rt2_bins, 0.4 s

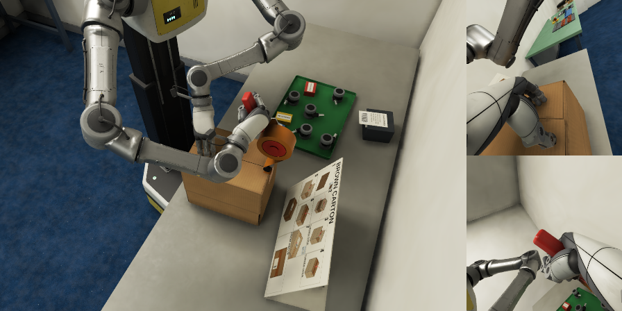R 539 -109 1249, -76 64 -9, 56 72 41, 0, tips 23 68 116, 22 44 72, 7 42 71, -11 39 67. L 437 -221 1029, 1 0 -100, -80 60 -1, 68, tips 12 -9 134, 24 -93 135, 7 -94 135, -11 -94 131. Base. Camera 1044 -687 1992, -42 42 -80, 72 69 -1

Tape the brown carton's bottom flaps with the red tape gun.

0 98 115 124 133 117 128 255 128 128 128 128 128 128 127 128 127 129 128 128 128 128 128 128 128 128 73 128 128 128 128 128 128 128 128 128 128 128 128 128 128 128
